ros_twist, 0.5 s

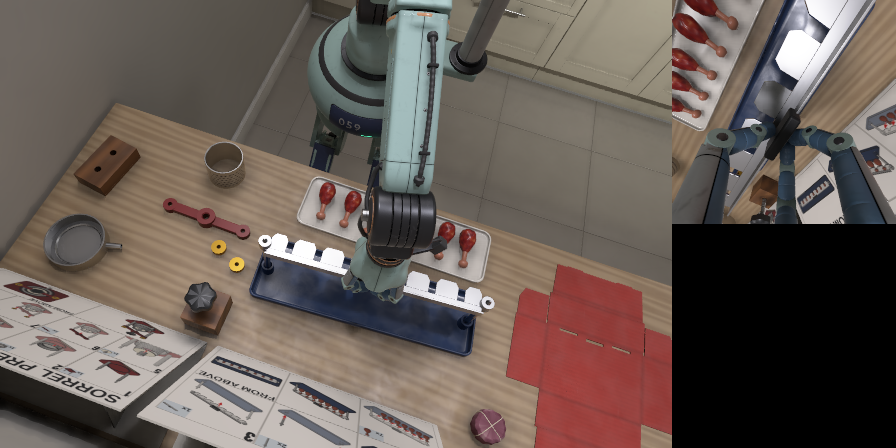R 524 119 147, -3 0 -100, 100 1 -3, 13, tips 0 -19 145, 8 9 142, -8 9 142. Base. Camera 826 71 910, -46 -5 -89, -27 96 9

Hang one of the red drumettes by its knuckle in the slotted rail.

twist: {linear: {x: 0.000, y: 0.000, z: 0.022}, angular: {x: 0.00, y: 0.00, z: 0.00}}
gripper: {position: 0.045}
thumb: {thumb_x: 0.000, thumb_y: -0.015, thumb_z: 0.003}
index: {index_x: 0.028, index_y: 0.009, index_z: 0.008}
middle: {middle_x: -0.027, middle_y: 0.009, middle_z: 0.008}
cmd_vel: {linear: {x: 0.000, y: 0.000}, angular: {z: 0.000}}
